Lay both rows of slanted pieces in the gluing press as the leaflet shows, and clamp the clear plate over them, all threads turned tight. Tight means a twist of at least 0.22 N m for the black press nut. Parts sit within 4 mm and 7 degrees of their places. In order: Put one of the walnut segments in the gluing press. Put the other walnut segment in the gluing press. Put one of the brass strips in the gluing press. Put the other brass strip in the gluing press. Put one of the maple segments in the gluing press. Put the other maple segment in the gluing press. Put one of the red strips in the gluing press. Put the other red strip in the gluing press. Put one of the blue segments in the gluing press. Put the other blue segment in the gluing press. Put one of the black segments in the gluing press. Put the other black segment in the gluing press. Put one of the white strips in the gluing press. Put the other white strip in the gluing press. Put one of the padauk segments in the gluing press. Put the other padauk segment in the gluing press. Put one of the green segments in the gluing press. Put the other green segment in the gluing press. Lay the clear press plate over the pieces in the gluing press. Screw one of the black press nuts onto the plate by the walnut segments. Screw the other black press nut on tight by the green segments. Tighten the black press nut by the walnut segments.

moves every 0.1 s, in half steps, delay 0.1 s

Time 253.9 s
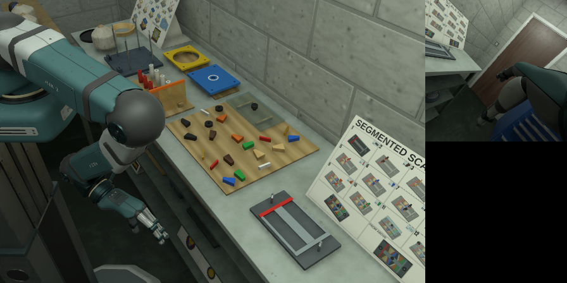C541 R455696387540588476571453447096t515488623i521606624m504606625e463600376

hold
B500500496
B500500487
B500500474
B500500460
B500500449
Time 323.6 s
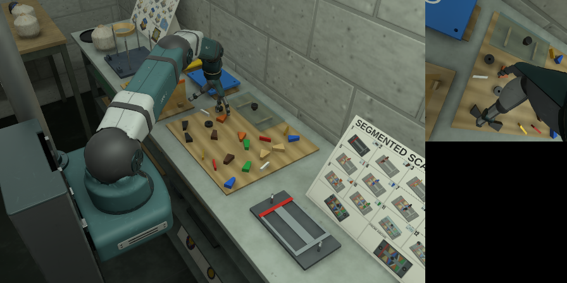C541 R487715549441580490579560513096t515488623i522615620m504653602e471619470

R501522499500496500500
R502516486500476500500
R503504476500454500500
R507498466500440500500
R511498461500432500500
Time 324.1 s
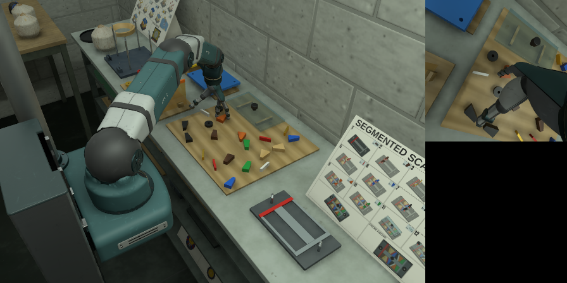C541 R487720546443580479575560527096t515488623i522615620m504653602e471621470

R515500462500430500500
R519500464500432500500
R522500469500436500500
R520498475500444500500
R513500485500466500500
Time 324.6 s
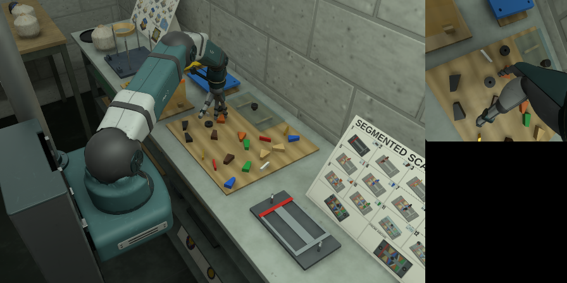C541 R492720535466580450545560566096t515488623i522615620m504653602e474615468

R505500494500488500500
hold
hold
R493498505500514500500
R488492508500526500500
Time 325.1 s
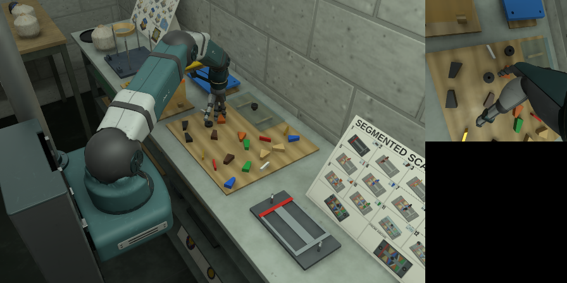C541 R494720533474580446534560572096t515488623i522615620m504653602e474615468

R486474509500520500500
R485456511500512500500
R464464522500520500500
R441482536500532500500
R430496545500540500500
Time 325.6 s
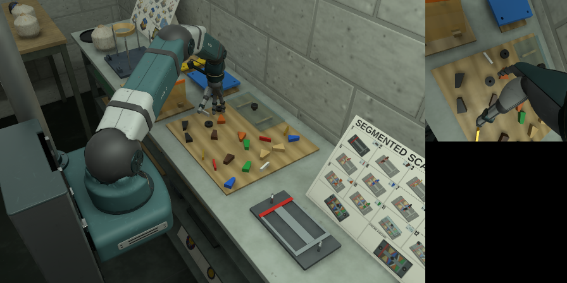C541 R488713537464580452547560565096t515488623i522615620m504653602e471611468

R430502548500542500500
R439508542500534500500
R452514532500524500500
R473512519500514500500
hold
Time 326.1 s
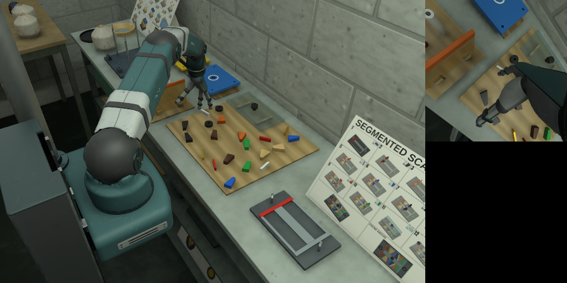C541 R471714549451580465565560546096t515488623i522615620m504653602e463617472

hold
hold
hold
hold
hold
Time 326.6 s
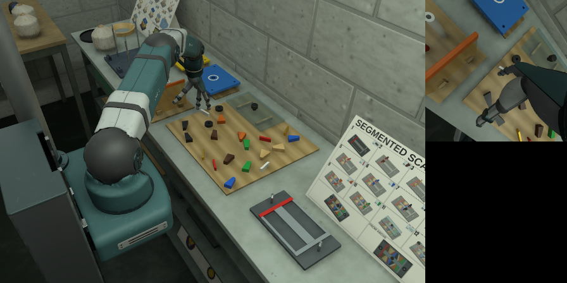C541 R470714549450580466566560545096t515488623i522615620m504653602e462618472

Ri501509494
hold
Ri501508495
hold
hold
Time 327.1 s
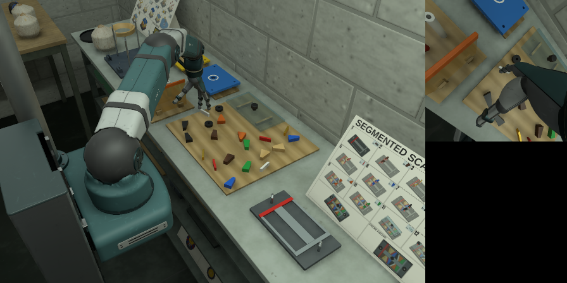C541 R470714549450580466566560545096t515487623i523624615m504653602e462618472

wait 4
R505508494500492500500
R509518490500484500500
R505524491500488500500
R501524499500500500500
R493514510500520500500
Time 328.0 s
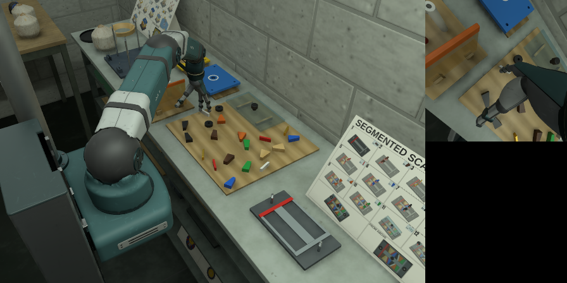C541 R471718548453580463563560549096t515488623i523624615m504653602e463619472

R487504521500540500500
R485500529500552500500
R488500532500556500500
R490500532500556500500
R495498530500548500500
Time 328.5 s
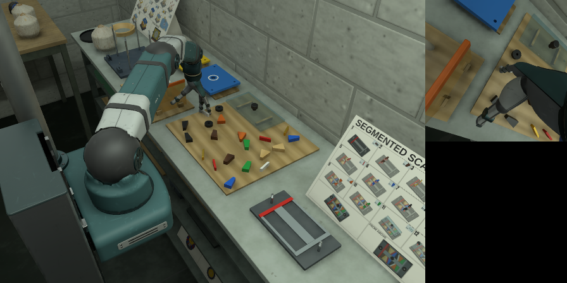C541 R468720554443580481576560524096t515488623i523624615m504653602e461625473

R498500517500528500500
R499502504500510500500
hold
R500498500
hold
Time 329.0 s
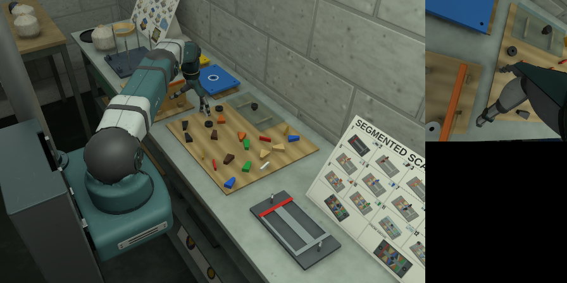C541 R467720559440580495580560505096t515488623i523624615m504653602e461630474

hold
R501498490500486500500
R502492483500474500500
R502472480500482500500
R501456474
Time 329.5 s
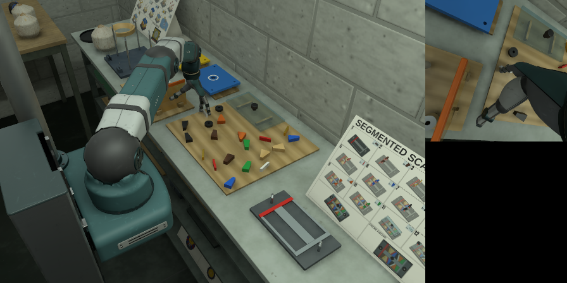C541 R467719557441580490579560513096t515488623i523624615m504653602e461627474

R498464445500506500500
R496482411500512500500
R498492388500516500500
R499498381500520500500
R497500380499524501500
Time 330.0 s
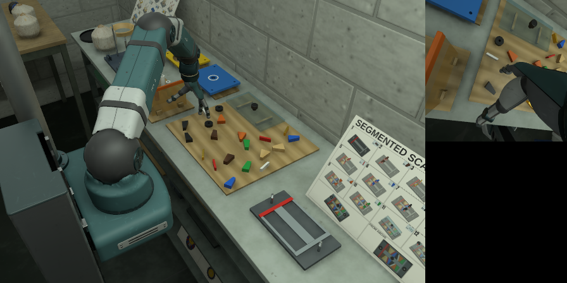C541 R467712539440580494579560509096t515488623i523624615m504653602e461600467

R498500383497524500500
R498502385497522500500
R500504392497518500500
R499508414497514500500
R499514438499510501500
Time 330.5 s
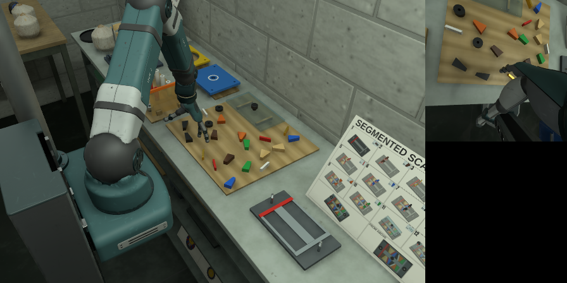C541 R466712509440580506580560493096t515488623i523624615m504653602e462581455

R501512466
hold
hold
R500500500
R500500500500500500500
hold
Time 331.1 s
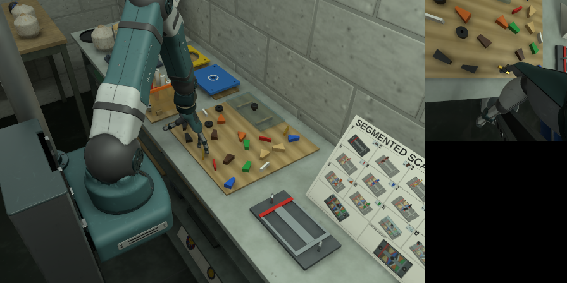C541 R466714500440580508579560489096t515488623i523624615m504653602e462579453

hold
R499510499
R497520497
R499526499
R500524503500504500500
R504514514500522500500
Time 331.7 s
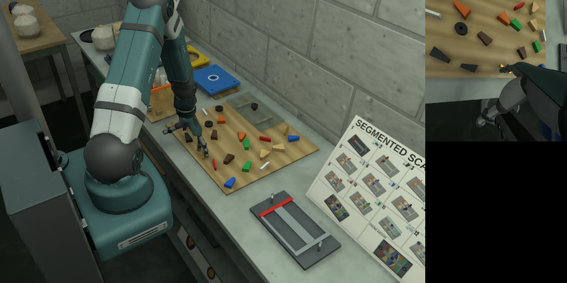C541 R466718500440580509579560488096t515488623i523624615m504653602e463581455

R507506525500544500500
R513500530500556500500
R517500532500562500500
R520500531500560500500
R520500526500552500500
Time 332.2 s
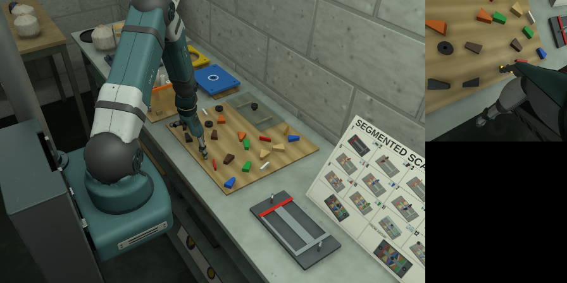C541 R470720508450580534566560455096t515488623i523624615m504653602e463584457

R514500515500532500500
R504500504
hold
hold
R494498495500486500500
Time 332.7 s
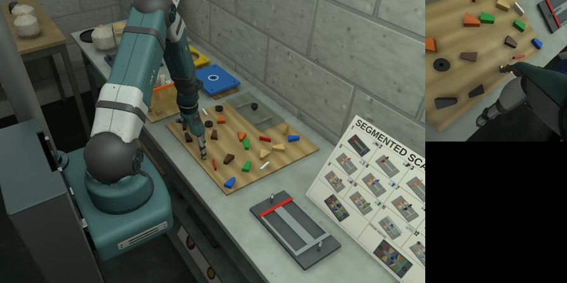C541 R472720512458580542556560443096t515488623i523624615m504653602e463586458

R491492489500474500500
R498472493500482500500
R519456503
R559466521500504500500
R596484537500508500500
